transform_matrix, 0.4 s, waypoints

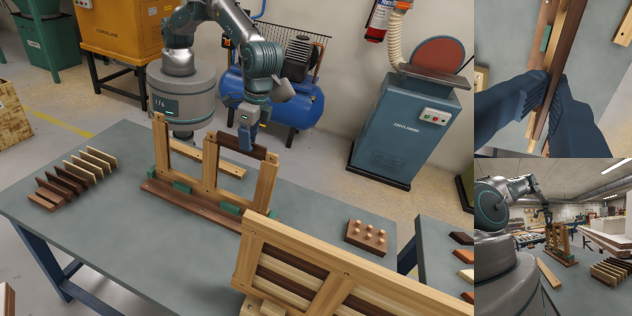R 529 546 1079, 0 0 -100, -100 4 0, 7. Base. Camera 1137 716 1535, -74 -24 -63, -39 92 10
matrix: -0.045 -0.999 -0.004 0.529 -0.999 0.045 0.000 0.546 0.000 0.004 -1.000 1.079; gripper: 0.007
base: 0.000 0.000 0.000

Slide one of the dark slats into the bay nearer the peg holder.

matrix: -0.046 -0.999 -0.003 0.529 -0.999 0.046 0.000 0.546 0.000 0.003 -1.000 0.955; gripper: 0.000
